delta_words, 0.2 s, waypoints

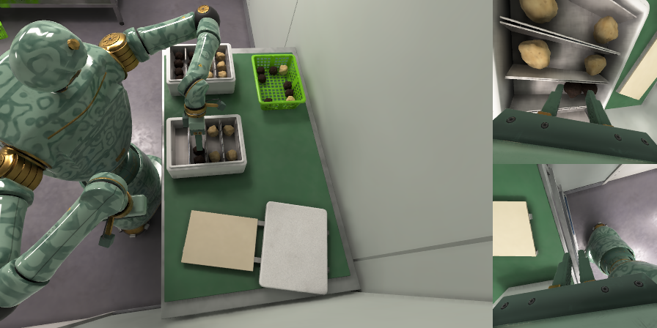R -247 763 168, 1 100 0, -99 1 -13, 14. L -92 825 449, 5 92 -38, 12 -38 -92, 42. Base. Camera 921, 8 91 41, 100 -9 0

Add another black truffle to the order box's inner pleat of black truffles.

R away 1 tipaway 0 L right 79 up 49 away 92 tipaway 9 cw 10 tipright 4 B500500500
